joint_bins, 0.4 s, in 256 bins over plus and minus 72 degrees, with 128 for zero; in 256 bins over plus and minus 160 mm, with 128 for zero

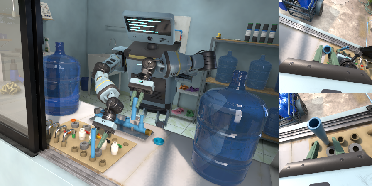R joints 108 -1 -114 53 54 -55 85, 720 -30 89, 66 -10 -75, -16 -99 0, 44. L joints 135 27 -109 93 67 -63 76, 659 126 302, 67 -1 -75, 1 -100 2, 20. Torso joints 428. Base. Camera 1428 418 608, -90 -32 -29, -36 93 10

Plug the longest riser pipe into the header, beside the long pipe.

124 124 130 114 131 133 120 102 128 128 128 128 128 128 128 0 128 128 128 128
